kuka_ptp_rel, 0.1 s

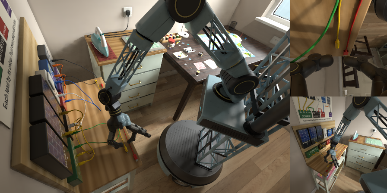R joints -24 47 9 106 -143 -49 -45, 474 436 791, -48 36 -80, -67 -74 7, 20, tips 0 -23 158, 30 125 157, 0 20 160, -30 125 157. Torso joints 447. Base. Camera 335 702 1519, 18 -64 -75, -92 -37 10

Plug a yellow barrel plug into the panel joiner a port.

PTP_REL {A1 0.01, A2 0.17, A3 -0.03, A4 -0.18, A5 -0.12, A6 -0.35, A7 0.04}
GRIP(19.6)
